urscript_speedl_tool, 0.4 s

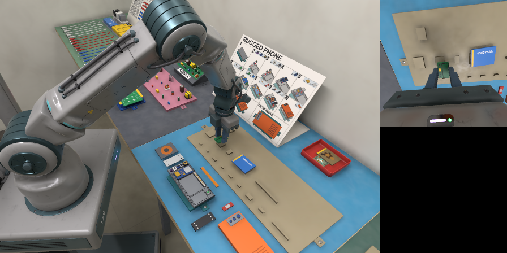R 114 661 665, 0 100 0, 53 0 -85, 27. Base. Camera 1523, 0 68 74, 100 0 0

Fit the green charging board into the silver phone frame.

speedl(in_tool([-0.162, 0.125, -0.031, 0.00, 0.00, 0.00]), a=5)
rq_move(255)
set_base([0.000, 0.000, 0.000])
